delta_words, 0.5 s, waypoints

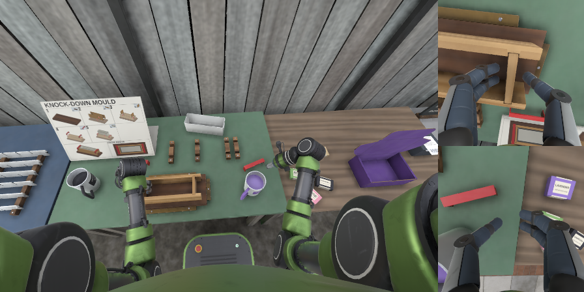R 275 797 375, 5 96 29, 96 -13 26, 28, tips 0 -23 146, 12 22 146, -12 22 146. L -350 812 255, 9 100 0, -99 9 -9, 39, tips 0 29 146, 12 -27 147, -12 -27 147. Base. Camera 1704, 0 86 51, 100 0 0

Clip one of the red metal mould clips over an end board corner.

R left 3 up 12 away 7 tipaway 8 ccw 18 tipright 8 open 1t500500500i500500500m500500500 L right 36 up 57 away 51 tipaway 11 tipleft 3 open 87t500544500i500455501m500458501 B500500500
